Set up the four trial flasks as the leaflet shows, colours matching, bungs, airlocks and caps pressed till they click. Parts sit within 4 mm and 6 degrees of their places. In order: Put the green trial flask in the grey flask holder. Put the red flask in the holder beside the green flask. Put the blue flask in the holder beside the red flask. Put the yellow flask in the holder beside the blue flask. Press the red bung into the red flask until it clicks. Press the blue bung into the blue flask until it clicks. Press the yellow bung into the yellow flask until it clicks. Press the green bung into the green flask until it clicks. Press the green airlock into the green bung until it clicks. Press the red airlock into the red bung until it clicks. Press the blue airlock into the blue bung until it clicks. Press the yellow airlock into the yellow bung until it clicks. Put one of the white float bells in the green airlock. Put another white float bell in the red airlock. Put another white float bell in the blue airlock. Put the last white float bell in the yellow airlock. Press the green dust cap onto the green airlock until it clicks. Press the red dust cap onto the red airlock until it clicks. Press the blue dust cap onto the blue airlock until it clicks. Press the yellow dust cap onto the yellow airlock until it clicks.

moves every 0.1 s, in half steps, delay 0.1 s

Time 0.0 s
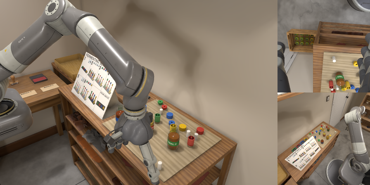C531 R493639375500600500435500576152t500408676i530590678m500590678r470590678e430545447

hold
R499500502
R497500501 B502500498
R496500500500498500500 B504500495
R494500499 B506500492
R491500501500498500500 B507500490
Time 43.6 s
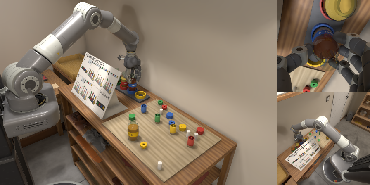C531 R484674585503600504551495586049t500468674i530526676m500540678r470522675e437556508

R500514500
R500508498
R500502498
R500500500
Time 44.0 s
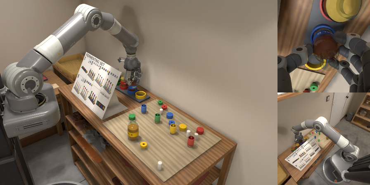C531 R484678585503600504551495586049t500468674i530526676m500540678r470522675e438558509

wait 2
Rt500515496i500493498m500483497r500497499
R500500500500498500500t500499500i500499500m500499500r500499500
Rt500499500i500502500m500501500r500502500
Rt500498500i500503500m500503500r500503500
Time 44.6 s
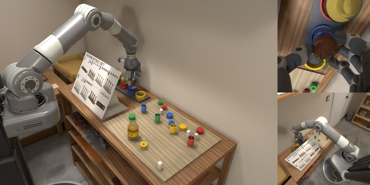C531 R484678585503600504551495586051t500466675i530526676m500540679r470522675e438558509

Rt500498500i500504500m500504500r500505500
Rt500493500i500512501m500508500r500514501
Rt500486501i500516501m500509500r500519502
Rt500485500m500504499r500516502
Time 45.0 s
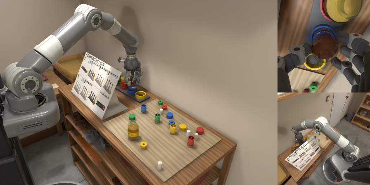C531 R484678585503600504550495586062t500461675i530534677m500546679r470531676e438558509

Rt500492501i500508501m500499500r500510502
R500496500t500496501i500505501m500498500r500506501
R500474500t500498500i500504500m500499500r500505500
R500448498i500503500m500501500r500504500
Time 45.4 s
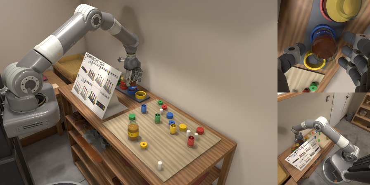C531 R484677585503600504550495586074t500450676i530546678m500548678r470545678e438558509

R501424494t500499500i500502500
R504414486
R513434453
R522464418
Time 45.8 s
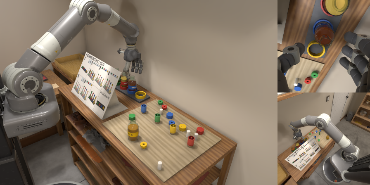C531 R485660582503600505550494586076t500449676i530548678m500548678r470548678e435550505

R529484403
R527490403
R523494402
R519494400
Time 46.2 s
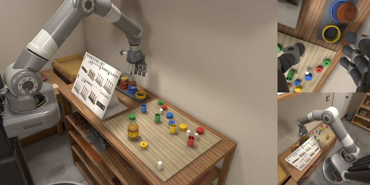C531 R490657561503600505550494586076t500449676i530548678m500548678r470548678e435539492

R514494397498502502500
R507494398
R505494398
R501494397
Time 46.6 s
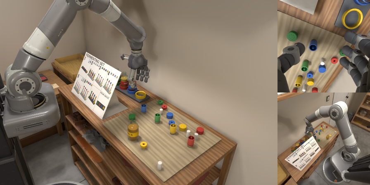C531 R493655538503600505551495586076t500449676i530548678m500548678r470548678e434531479

R497494398500502500500
R497494398
R495494398
R493494398498502502500
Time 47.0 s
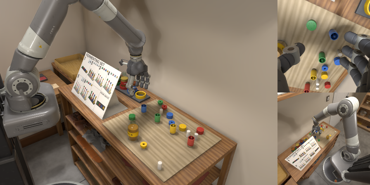C531 R493654515503600505552494585076t500449676i530548678m500548678r470548678e430523467

R491494398
R491494398
R491496400
R491500400
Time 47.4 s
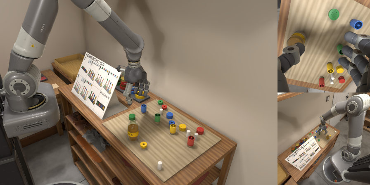C531 R491653492503600505552494585076t500449676i530548678m500548678r470548678e424518457

R491510401
R491522410
R495534439
R497536469
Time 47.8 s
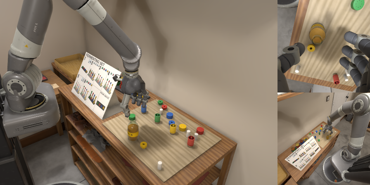C531 R489656471503600505552495585076t500449676i530548678m500548678r470548678e421516449

R500524488
hold
hold
hold
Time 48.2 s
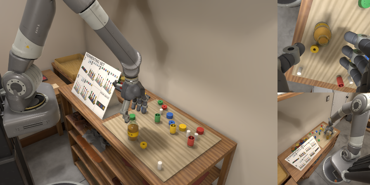C531 R489660469502600504552495585076t500449676i530548678m500548678r470548678e424517448

R500530502
R500558502
R500568500
R500562500t500504500i500496500m500496500r500496500
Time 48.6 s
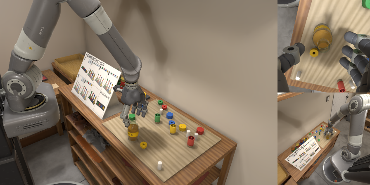C531 R489669469502600504552495585076t500449676i530548678m500548678r470548678e429520449

R498550500t500512500i500488500m500488500r500488500
R500538500t500512500i500488500m500488500r500488500
R500524500t500512500i500488500m500488500r500488500
R500514500t500512500i500488500m500487500r500488500
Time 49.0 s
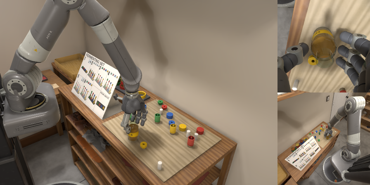C531 R489679469502600504553495585056t500459676i530538678m500538678r470538678e438525451

Rt500508500i500489500m500499500r500489500
Rt500512497i500496499m500493498r500496499
Rt500524492i500493497m500485496r500493497
Rt500533486i500489495m500477493r500489495
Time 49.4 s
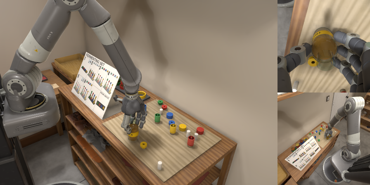C531 R489680469502600504552495585051t500464676i530527678m500538679r470528678e439526451

Rt500530488
Rt500532488i500486496m500468492r500488497
R500496500m500467491
R502474502
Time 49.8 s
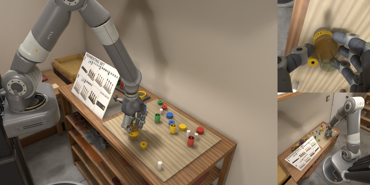C531 R489680469502600504552495585048t500468674i530525676m500540679r470524676e439526451

R503448509i500488496
R506430527
R510424552
R519438576
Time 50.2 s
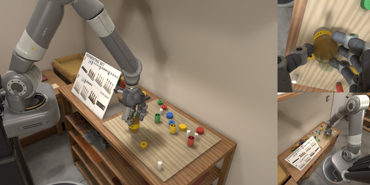C531 R490669473503600504553495585048t500468675i530524676m500539679r470523676e432522451

R523458590500502500500
R523476599
R523486601
R523494601
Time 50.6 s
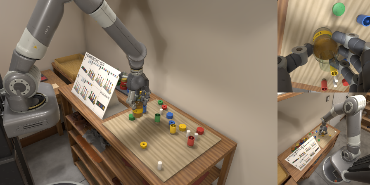C531 R495660494503600504553495584048t500468675i530524676m500539679r470523676e430521458

R525498601
R523498603
R521498602
R521498602
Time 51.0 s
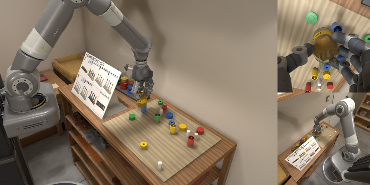C531 R500660517502600504553496584048t500468675i530524676m500539679r470523676e435527469

R519500602
R515502601
R511504603502502498500
R505506602
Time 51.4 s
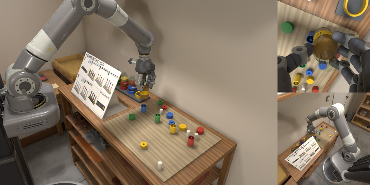C531 R504661540502600504554496584048t500468675i530524676m500539679r470523676e440536481

R495508600
R481514596
R472522589
R474526567
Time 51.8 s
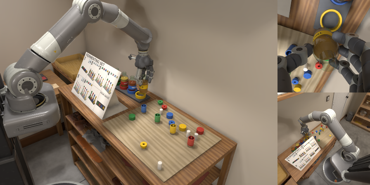C531 R501664562502600504554495584048t500468675i530524676m500539679r470523676e442546494

R482526542
R491514517
hold
R500498498500500500500
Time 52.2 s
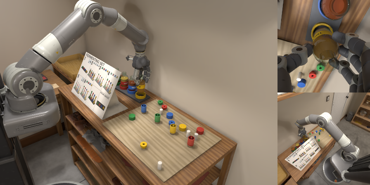C531 R498668570503600504554495584048t500468675i530524676m500539679r470523676e441552501

hold
hold
R500504498
R500512498
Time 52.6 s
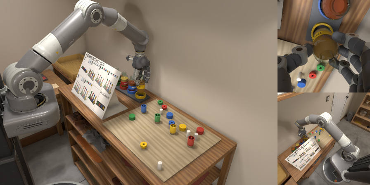C531 R498669570503600504554495584048t500468675i530524676m500539679r470523676e441552501

R500520498
R500520500
R500518500
R500518500
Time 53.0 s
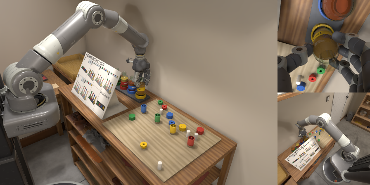C531 R498673570503600504554495584048t500468675i530524676m500539679r470523676e442554501

R500518500
R500514500
R500508500
R500504500
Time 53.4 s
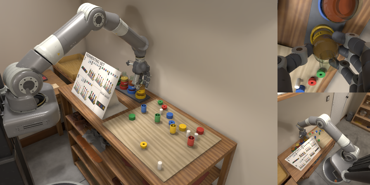C531 R498677570503600504554496584048t500468675i530524676m500539679r470523676e443556502

hold
hold
R502500500t500524493i500492498m500475494r500492498
R502500500502498500500t500508498i500497499m500491498r500497499
Rt500499500i500501500m500501500r500501500
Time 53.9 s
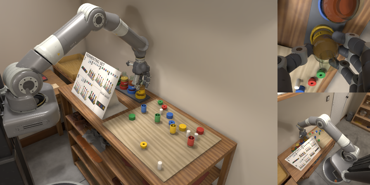C531 R498678570503600504554495584049t500467675i530524676m500539679r470523676e443557503

Rt500498500i500502500m500502500r500502500
R500500500t500498500i500504500m500504500r500504500
Rt500497500i500505500m500504500r500505500
Rt500488500i500519501m500511500r500520501
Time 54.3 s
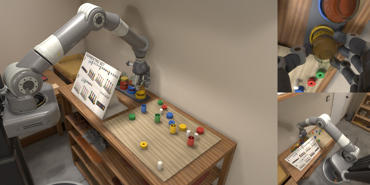C531 R498678570502600505553495584055t500464675i530527676m500542679r470526676e443556502

Rt500485500m500507499
Rt500486500i500513501m500502499r500514501
Rt500495501m500497500
R500496500t500501501m500497500r500502501
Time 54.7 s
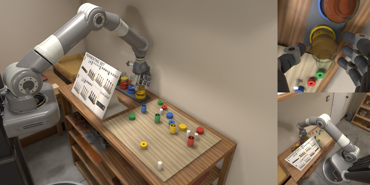C531 R498678570503600505553495584075t500450675i530544678m500548678r470544678e443556502

R500478500i500501500
R500454500t500502500m500499500r500501500
R500430500
R499420492
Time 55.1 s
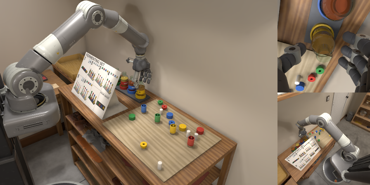C531 R498671570503600505553495584071t500452676i530545678m500546678r470545678e442554501

R507434465
R514456433
R521476416
R522490410
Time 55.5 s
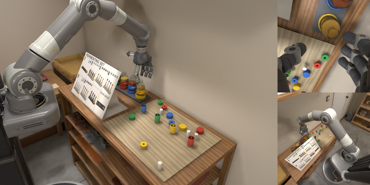C531 R501658560503600505553494584071t500452676i530545678m500546678r470545678e439544494

R519498412
R519500416
R516508436498500500500
R510516459
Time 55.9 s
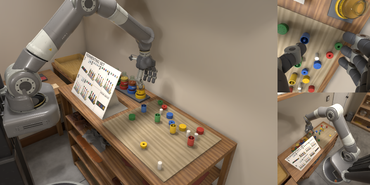C531 R505657541503600505553494584071t500452676i530545678m500546678r470545678e440537483

R503512482
hold
hold
R500500500
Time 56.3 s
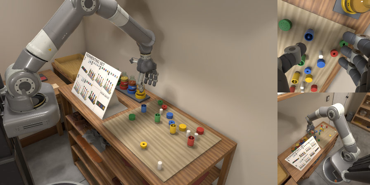C531 R506659537503600504553495584071t500452676i530545678m500546678r470545678e441536481

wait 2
Rt500498501i500505501m500502501r500505501
Rt500487504i500521502m500513503r500518501
Rt500471504i500546499m500528503r500551496
Rt500462500i500568482m500537500r500564486
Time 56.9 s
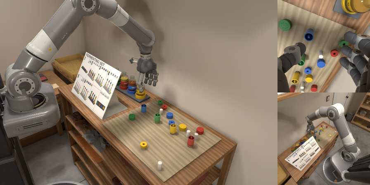C531 R506660537503600504553495584078t500449677i530551679m500550680r470551679e441536481

Ri500551482m500532497r500551483
Ri500533481m500518496r500528484
Rt500490497i500515489r500515488
Rr500510492
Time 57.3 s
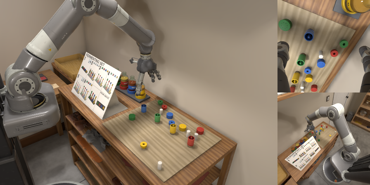C531 R506659537503600504553495584152t500414678i530616663m500588679r470615665e441536481

hold
R508502499500496500500
R524508500500488500500
R531512499500480500500t500508500m500491500
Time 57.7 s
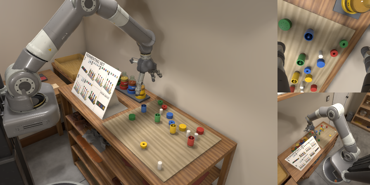C531 R506660537503600504552495585152t500408676i530625657m500590678r470625657e441537481

R525510498500474502500t500512500m500488500
R521506497500470500500t500511500m500488500
R518506499500468500500t500509499m500489500
R516506498500468500500t500507499m500489500
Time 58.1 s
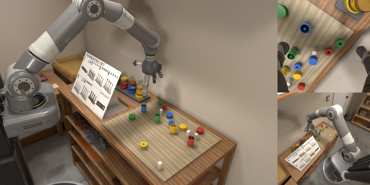C531 R512662537502600504534495594137t500418677i530625657m500578678r470625657e446541480

R516506500500468500500t500507500m500489500
R516506498500468500500t500507500m500489500
R514506498500468500500t500507500m500489500
R514506498500468500500t500508500m500489500
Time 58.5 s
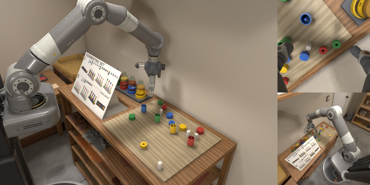C531 R516663537500600504510496599116t500426676i530625657m500565678r470625657e450545478

R514504500500468500500t500508500m500489500
R514506500500468500500t500509500m500488500
R514506500500468498500t500509500m500488500
R514504498500468500500t500509500m500488500
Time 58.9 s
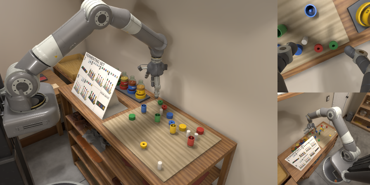C531 R519664537499600504484496599094t500435676i530625657m500552678r470625657e454548477

R514504498500470500500t500509500m500488500
R514506500500468500500t500509500m500495500
R514506502500468500500t500509500m500495500
R514506498500468500500t500510500m500497500
